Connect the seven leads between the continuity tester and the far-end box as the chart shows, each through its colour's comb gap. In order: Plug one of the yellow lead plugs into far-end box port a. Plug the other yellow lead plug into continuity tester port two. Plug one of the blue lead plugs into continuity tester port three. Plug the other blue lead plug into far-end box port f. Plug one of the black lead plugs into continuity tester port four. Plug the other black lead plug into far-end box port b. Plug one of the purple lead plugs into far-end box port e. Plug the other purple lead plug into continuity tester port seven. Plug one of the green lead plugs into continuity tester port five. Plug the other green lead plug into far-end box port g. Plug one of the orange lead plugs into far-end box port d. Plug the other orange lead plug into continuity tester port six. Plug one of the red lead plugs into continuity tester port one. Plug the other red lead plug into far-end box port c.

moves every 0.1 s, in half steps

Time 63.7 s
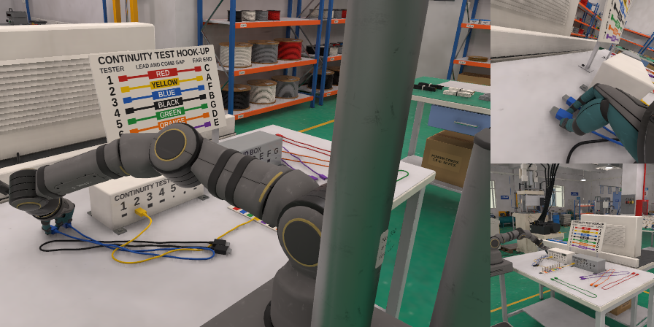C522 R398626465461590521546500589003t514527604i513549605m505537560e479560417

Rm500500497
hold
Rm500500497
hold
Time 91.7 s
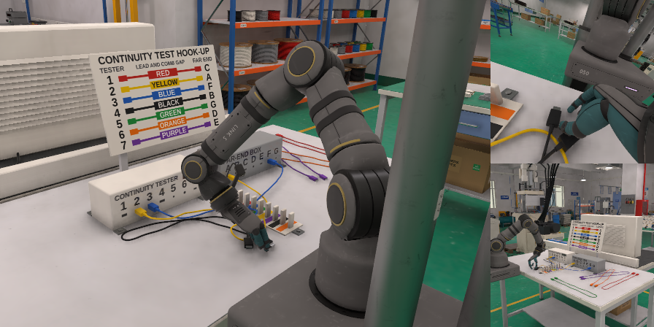C522 R515625454536590524556500417011t512523604i513556605m506536562e534529448

R521500529
R520500528
hold
R508500512
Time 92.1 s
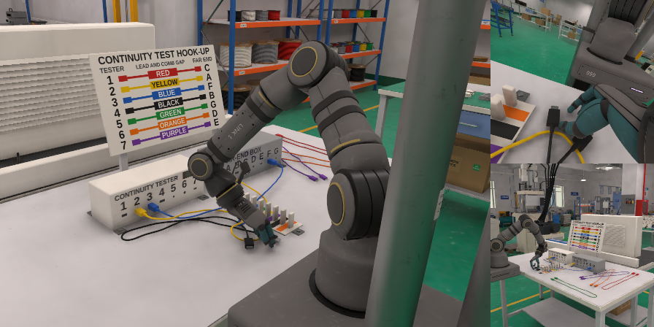C522 R518625459536590524556500417011t512523604i513556605m506536562e536529449

hold
hold
hold
R500498500
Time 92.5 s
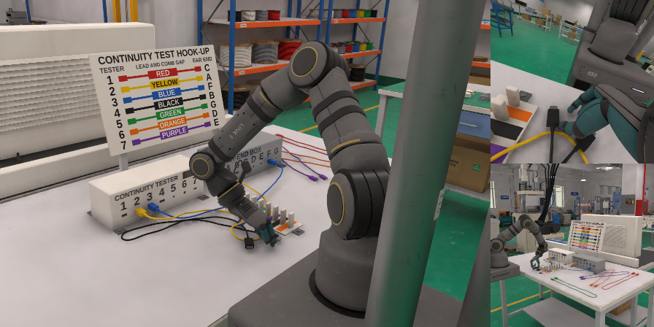C522 R519625460536590524556500417011t512523604i513556605m506536562e536529449

hold
R500496500t500496500i500504500
R500490500
R500480500
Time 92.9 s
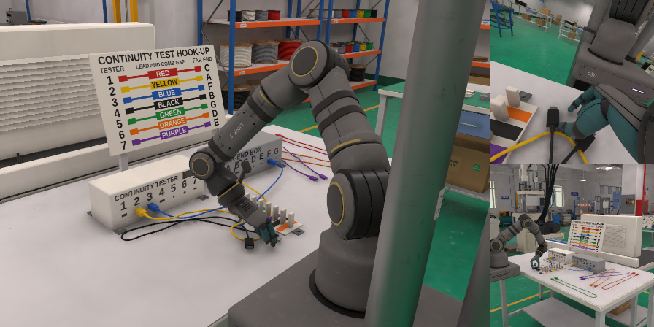C522 R519625460536590524556500417015t512520604i513558605m506536562e536529448

R500468500
R504452496499502501500
R513438488499506501500
R516434485500520500500
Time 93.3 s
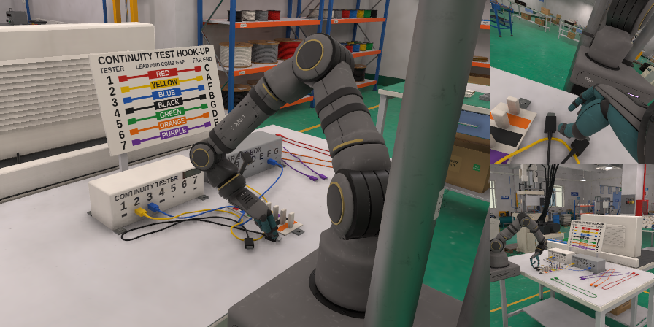C522 R519619459536590524555500417017t512519604i513560605m506536562e538525445

R512444486500540500500
R500462497500560500500
R490482507499576499500e529516523
R482494513499582499500e543534542
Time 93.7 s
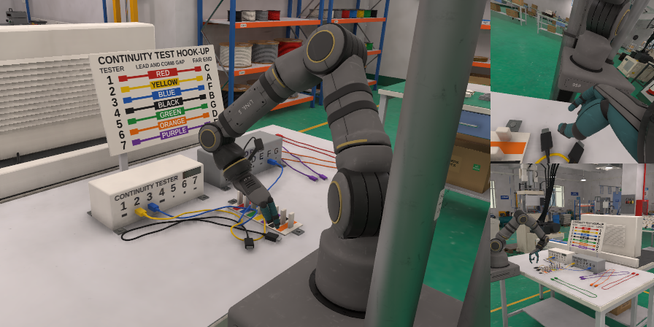C522 R520611457541590514532500405017t512519604i513560605m506536562e542522443

R481502515499586499500e559546552
R481504515500586500500e570546547
R481504515500586500500e577546540
R481502515500586500500e585546533
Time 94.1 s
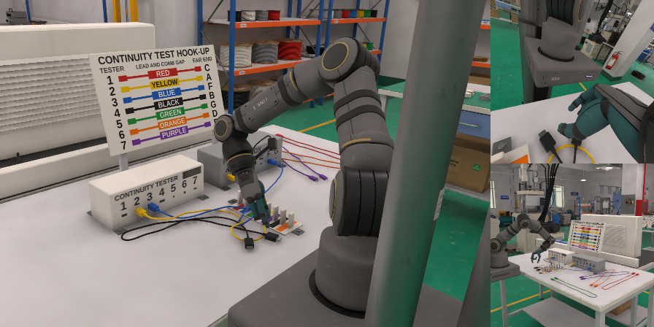C522 R517612459543590494486500401017t512519604i513560605m506536562e552529450

R482502516499586501500e589548527
R482502516499586501500e593546515
R482504516499586501500e592542505
R482504513500586500500e591536496
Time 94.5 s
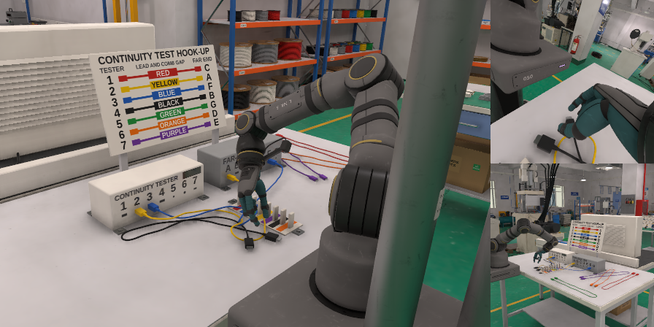C522 R514612461536590475443500418017t512519604i513560605m506536562e565536454

R482504513500586500500e588530487
R484502512500586500500e592530479
R484502512500586500500e593534472
R485502511500580500500e588536468
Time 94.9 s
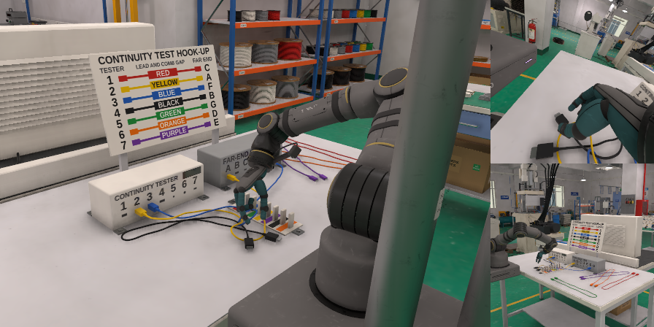C522 R511613462521590462412500452017t512519604i513560605m506536562e579541451

R488502511499566501500e573532471
R491502508500548503500e552524477
Re530514486
hold
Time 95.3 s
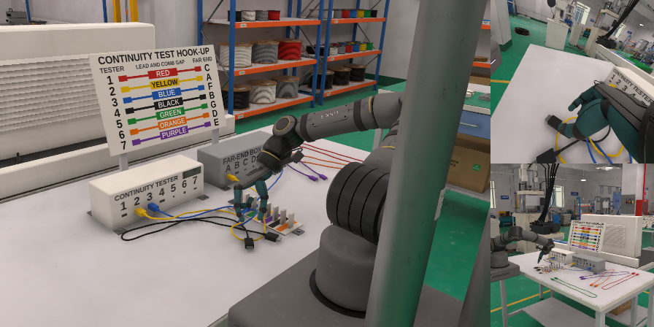C522 R509613463508590457402500481017t512519604i513560605m506536562e589545447

hold
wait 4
R497500500
hold
hold
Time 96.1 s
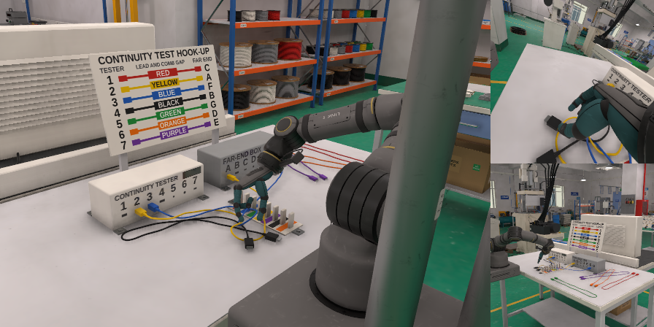C522 R509613463507590457402499482017t512519604i513560605m506536562e589545447

hold
R500514494499502499500e508514500
R499530487499506499500e517530501
R499550482499508499500e524550502
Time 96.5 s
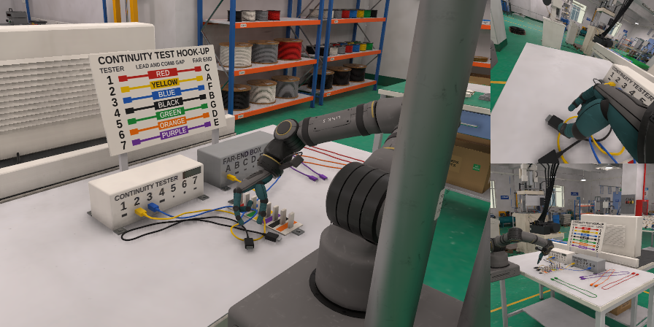C522 R509616462507590456401500484017t512519604i513560605m506536562e590547447

R497562479501508499500e527562503
R498560483501506499500e522562504
R498550489e518552502
R499530496e510532502
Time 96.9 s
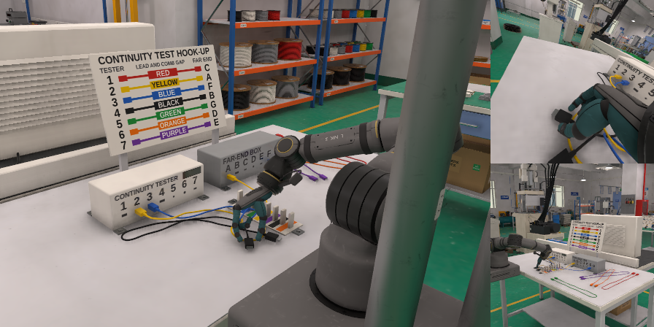C522 R509625460506590456401500487017t512519604i513560605m506536562e594556448

R499516499e506516500
Re499502501
hold
hold
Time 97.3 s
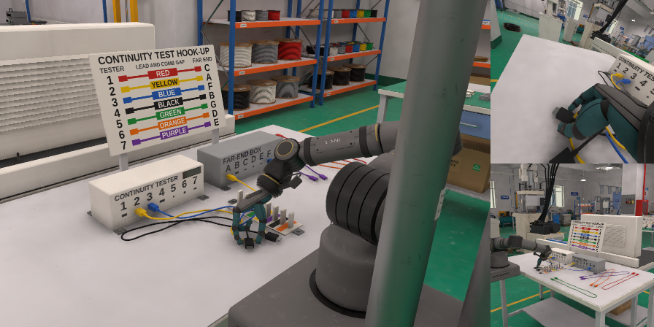C522 R509626459506590457401500487017t513519604i513560605m506536562e594558448

hold
Rt500504500i500496500
hold
Ri500496500
Rt500504500i500495500
hold
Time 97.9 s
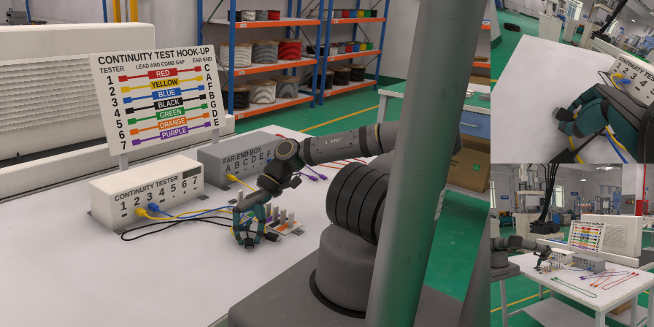C522 R508626459506590457401500487011t513523604i513557605m506536562e594558448

Rt500503500i500495500
Rt499503500i500494500
Rt500499500i500498499
Rt500505498i501492497m500500499
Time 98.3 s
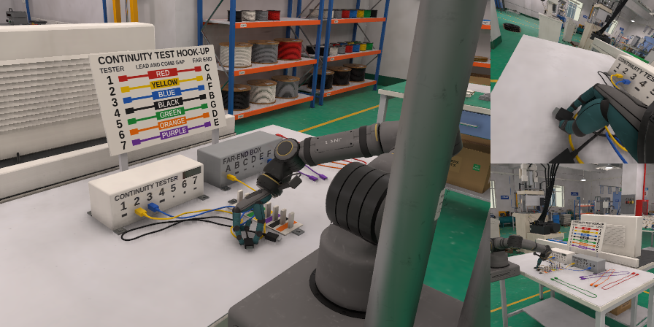C522 R508625459506590457401500487009t513524605i513554606m506536562e594558448

Rt501512496i502486495m500500497
Rt501516495i502484494
Ri502485495m500500497
Rt501516495m500500497
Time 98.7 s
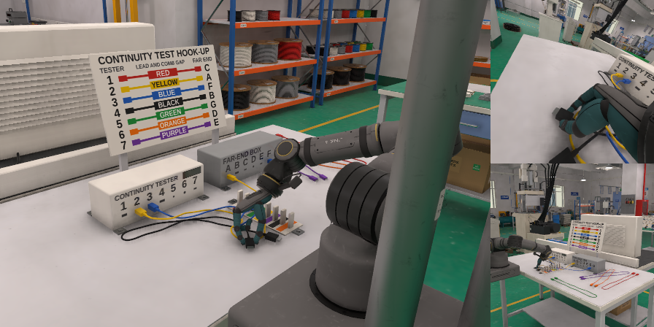C522 R509626459506590457401500487007t513525604i513552605m506537559e594558448

Rt501515495
Rm500500497
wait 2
Rt501516495m500500498
R500492500
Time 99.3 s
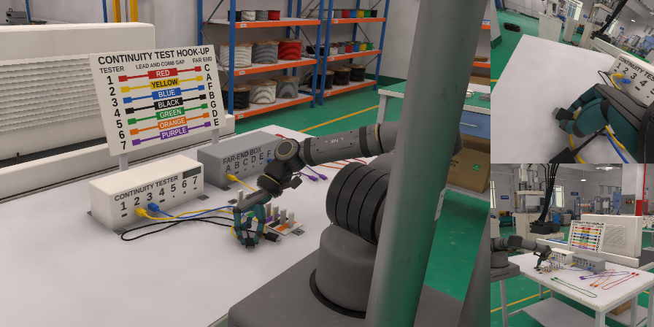C522 R509626459506590457401500487007t513525604i513552605m506537555e594558448

R500474500
R499450501m500501499
R497428503500496500500t501510497i502490497
R491422505500482500500t500506499i501494499m500501499
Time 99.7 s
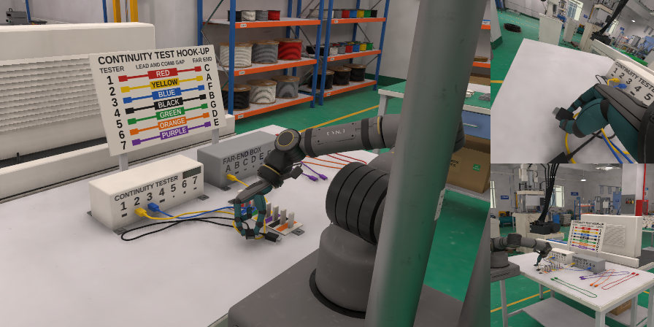C522 R508618460506590457401500486008t513525604i513553605m506538553e594555447

R483432508499460501500i501493498
R474454510497438500500t501509498i501491497
R467474511497424500500t501511497i501489496e411528568
R465490513497418500500t501513496i501489496e395530569
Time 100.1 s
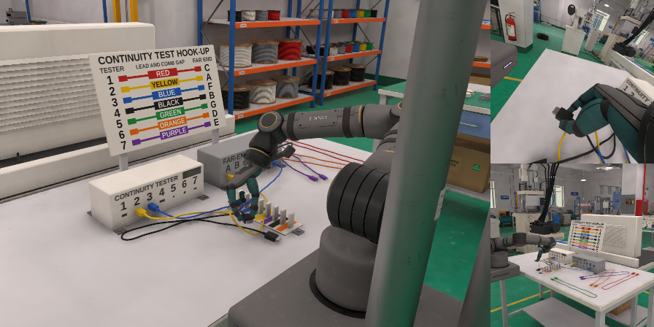C522 R506611461517590459408500461008t513524604i513552605m506538553e586554453

R465498513497416500500t501515495i502487495e384530563
R465500513499414499500t501516495i502486495e379522551
R465502513499414499500
R466500510499414499500
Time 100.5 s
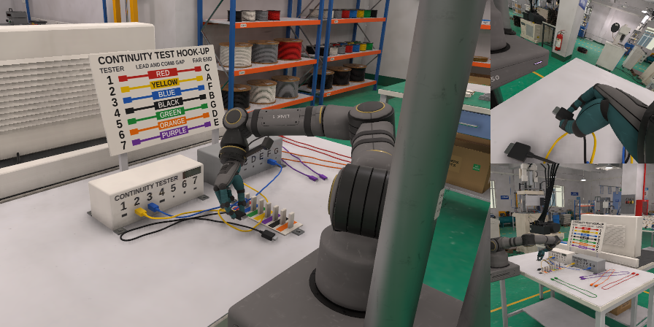C522 R501611463533589470434499425008t513525604i513552605m506538553e568559462

R466502510499414499500
R467500508499414499500
R468502510501414499500
R468502510501414499500e393490490
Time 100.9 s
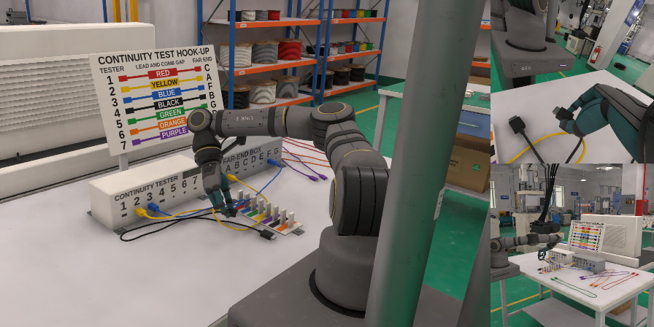C522 R497611465544589487475499403008t513525604i513552605m506538553e550560464

R468500510501414499500e393476481
R468500510500414497500e397460470
R471498510500414497500e404452463
R471498510501414499500e414450459
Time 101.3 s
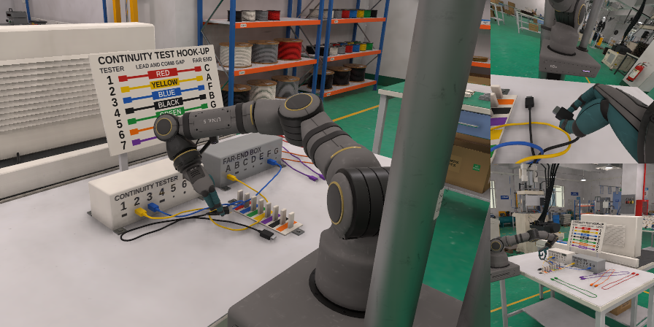C522 R491612468545588511527499404008t513525604i513552605m506538553e533556461

R473498512501416499500e430456459
R471500510500414500500e440456458
R474500510500414500500e447452457
R474500510500414500500e455444451
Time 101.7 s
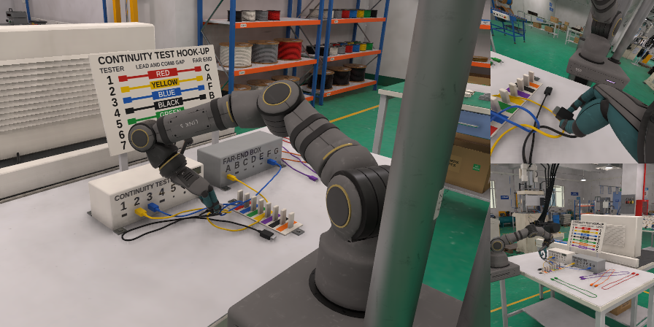C522 R487612470536588530567499426008t513525604i513552605m506538553e523549454

R475500512501414499500e460438444
R475500512501414499500e471440448
R475498512501414499500
R477498513501414499500
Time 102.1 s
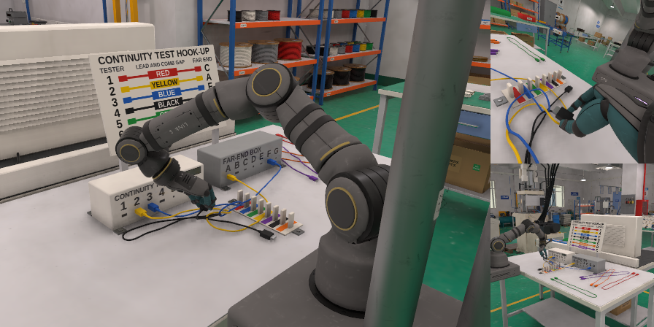C522 R482612473519588544593498464008t513525604i513552605m506538553e517540447

R475500514501414499500
R475500514501414501500t500513496i502488496
R475500514501416501500t501511497i502490497
R475500514501416501500t501513496i502488496
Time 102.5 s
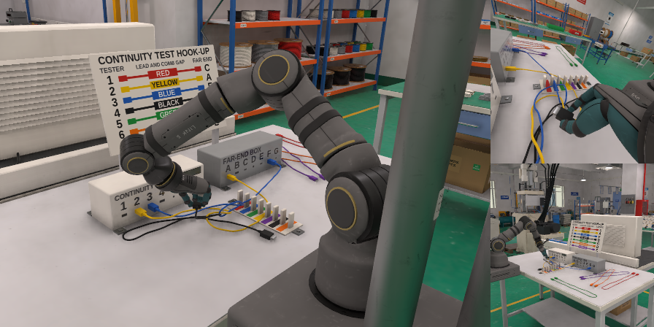C522 R478612475499588548600499504008t513525604i513553605m506538553e519534444

R477500516501416501500t501515495i502486495
R475502517500414500500t502513496i502488496
R475504520500414500500t502515495i502486495
R468514524501420501500i502485495
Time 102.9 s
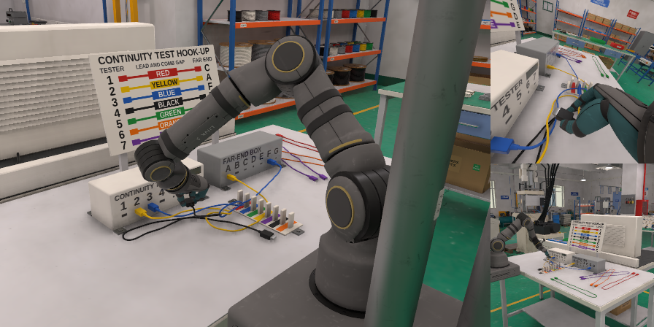C522 R473612478476587542585498553007t512525604i513553605m506538553e525527441

R460528534501432501500
R457540536501448501500e505520523
R462542535
R475532526
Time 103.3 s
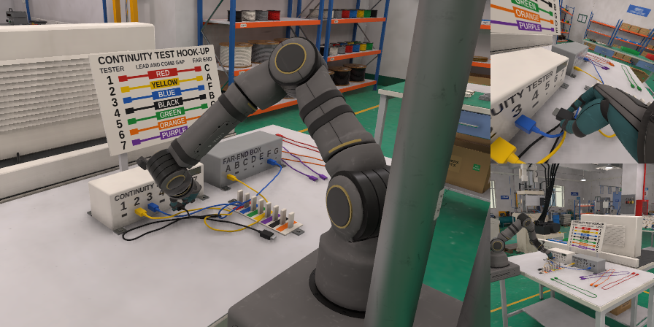C522 R466618483465587534568498574007t512526604i513553605m506538553e527528443

R487518515
R494508505500498500500t502510497i502490497
Rt501506499i501494499
Ri501494498
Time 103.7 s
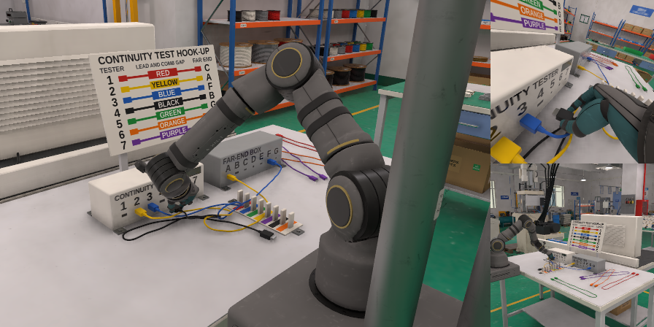C522 R465620484464587534567498575008t513525604i513553606m506538553e526530445

hold
R500500503501500501500
R493500507503502503500
R485500514505504506500
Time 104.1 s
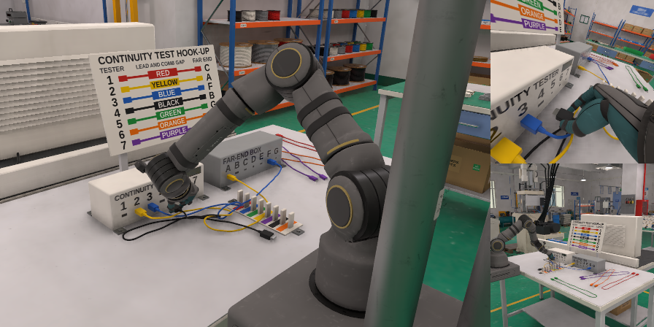C522 R464620484464586535567498574008t512525604i513553605m506538553e526530445

R477500519508504506500
R475498523510506508500
R476498522508504506500
R481498518
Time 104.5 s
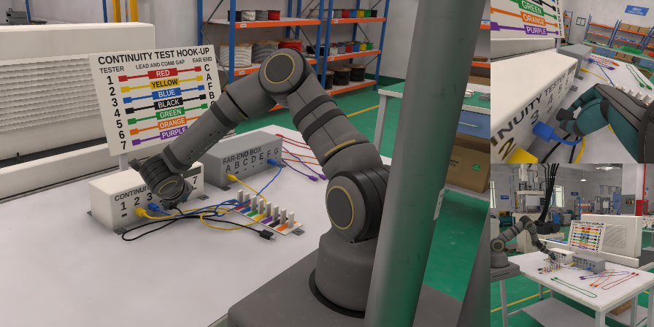C522 R461620487462584540569497573008t512525604i513553605m506538553e523533445

R487500512
R490500509
hold
hold
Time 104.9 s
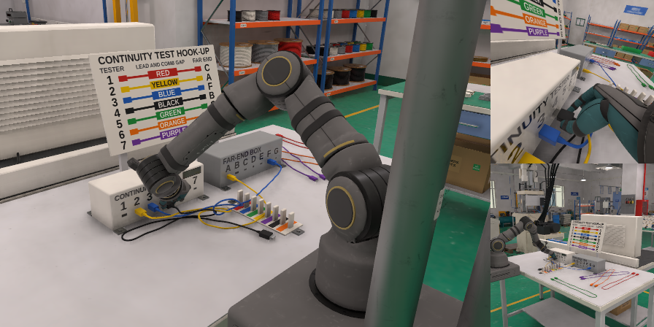C522 R459620489462583540569497572008t511525604i513553605m506538553e522534446

Rt503507498
Rt504509497i502491498
Rt504511497i502489497
Rt504512496i502487496
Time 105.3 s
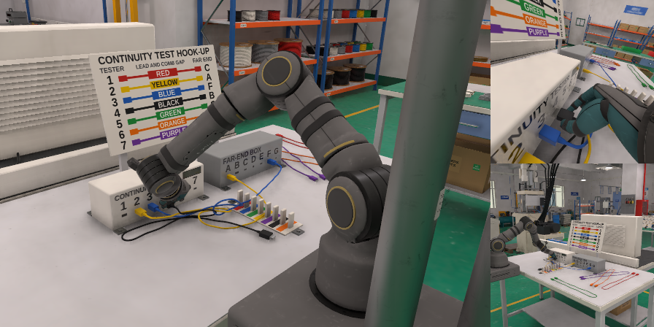C522 R459619489461583540569497572007t512526604i513554605m506538553e522534446

Rt504513496i502485495
Rt503514495i502484494
R497500503501502501500t504521492i504477491
R494502503501506504500t505524490i505475489
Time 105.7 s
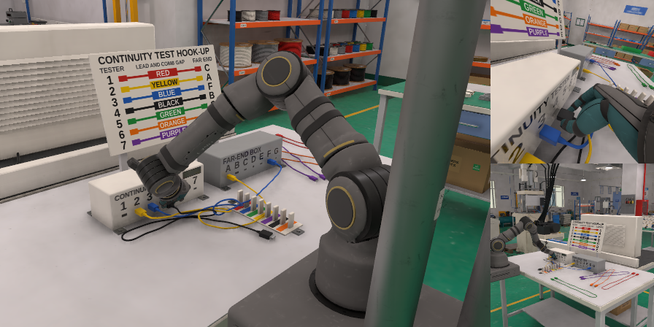C522 R459620489461583540569497572007t512526604i513553605m506538553e522534446

R490502504502510509500t505525489i505474488
R487504504502512509500
R486502505502510509500
R484502506
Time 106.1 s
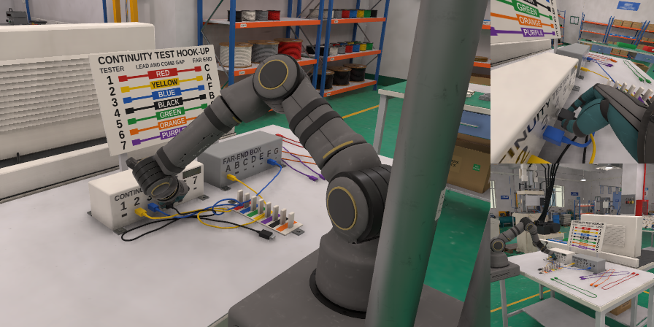C522 R458620489461581544574499568006t511528603i513553605m506538553e520536446

R483502508
R481502509501502501500
R481502509
R480502510
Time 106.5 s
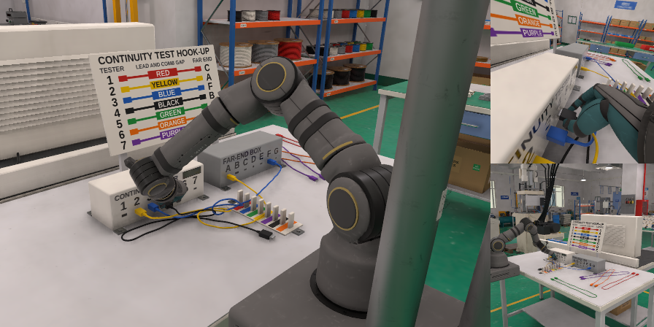C522 R457620489461580545575499566005t509529602i512555605m506538553e519537446

R480502513t506522491i506471487
R479500516
R481502515
hold
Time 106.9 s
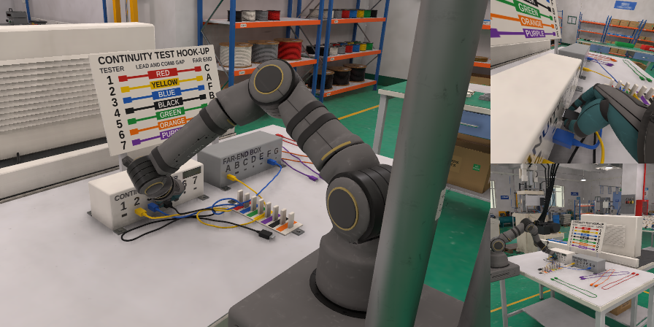C522 R456620491461580545575499566004t508530602i512555605m506538553e518538446

hold
hold
hold
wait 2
R499502501500496500500t504512496i503483495
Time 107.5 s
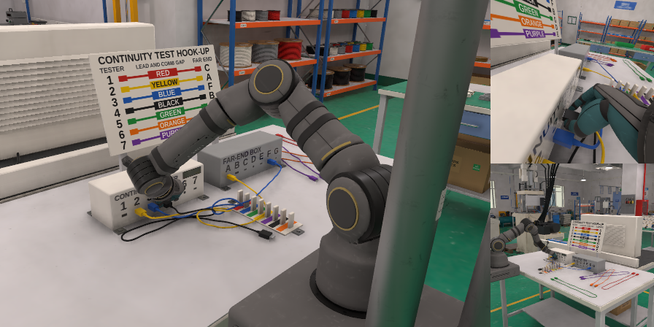C522 R456620491461580545575499566004t507530602i512555605m506538553e518538446

R506502497t500501500i500498500
R515500492500494500500t500499500i500501500
R520500490499494501500t500499500i500501500
R519496488t499498499i500502499
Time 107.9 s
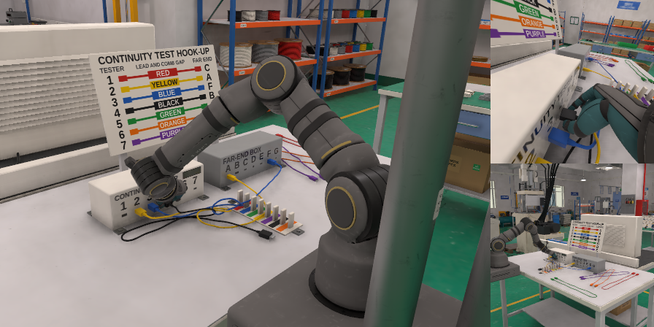C522 R457620490460580544573499569008t508527603i512558606m506538553e520536446

R515492492t499498500i500502500
R509482495t501493501i500504500m500499503
R510472493t503493501i500503500m500499506
R522460483499506499500t504495501i500500499m500498506
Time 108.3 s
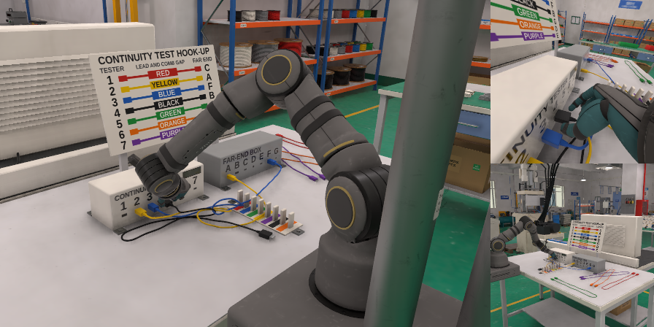C522 R459617489459580543572500569015t509521604i512561606m506537557e522533445

R535454473499516499500t503497501i500499500m499500505
R545460469499536499500t502499501m499500504
R549472471497558497500m500500502e492500494
R551486475496574496500t501500500m500500502e479520503
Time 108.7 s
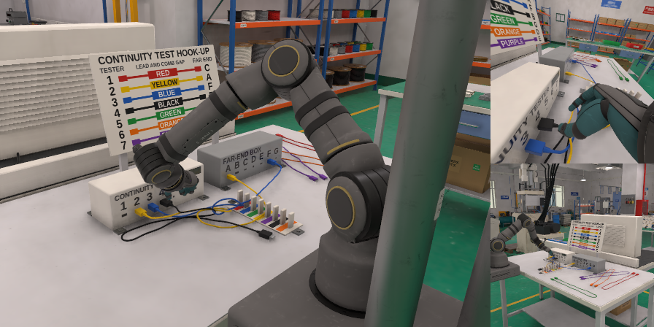C522 R465611485466581548581500558016t512519604i512560606m505536561e523529442

R549496480494582497500
R548500481494584497500
R547502484493584498500
R546502485493584498500
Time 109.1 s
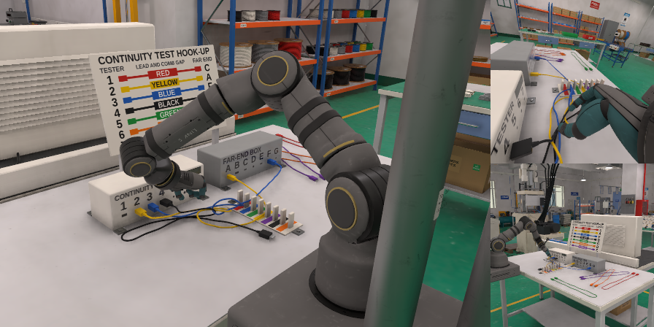C522 R473611482490582556598500518016t512519604i512560606m505536562e519534444

R546502488493584498500
R546502488494584500500
R546502488494584500500
R549502488496584501500e497524514
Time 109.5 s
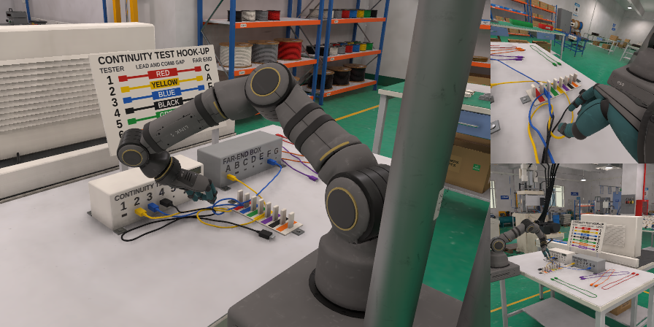C522 R481611480515584552596500473016t512519604i512560606m505536562e517539446

R549502488494584503500e504520516
R549502491494584503500
R549502491496584504500
R550502492496584504500
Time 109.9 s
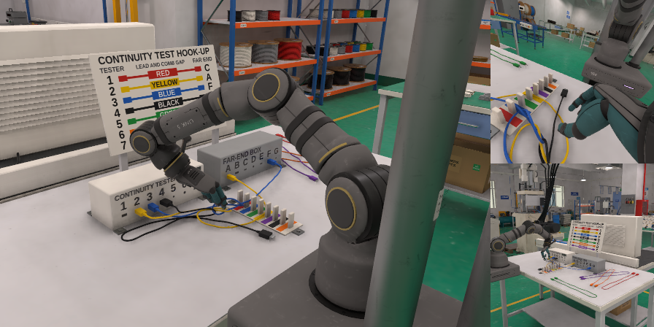C522 R490612477536586536570500429016t512519604i512560606m505536562e518542449

R551502491496584504500
R551500491496584504500e555504534
R551500491497584506500
R551502491498584504500
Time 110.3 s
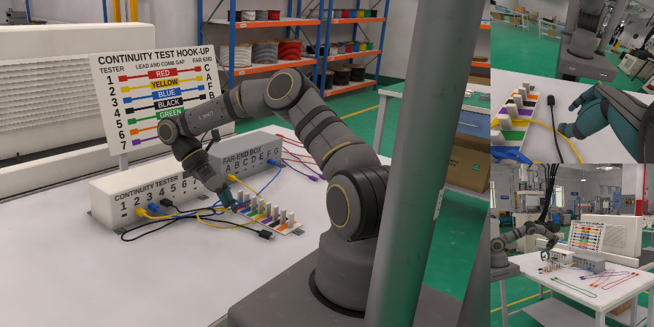C522 R499612475546588515532500405016t512519604i512560606m505536562e526543453

R551502491498584504500e581488523
R553502490500584506500e598494527
R554502491500584506500e618500525
R554502491500584506500e631506521
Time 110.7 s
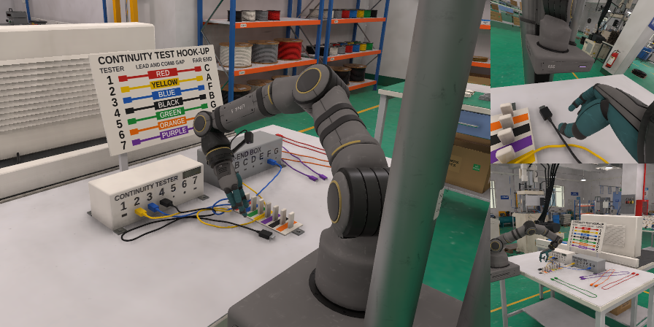C522 R506613473546589497493500400016t512519604i512560606m505536562e540541457

R553500492500580506500e634510513
R544500492501568504500e619512505
R534498493501552504500e596512499
R520500495500532503500
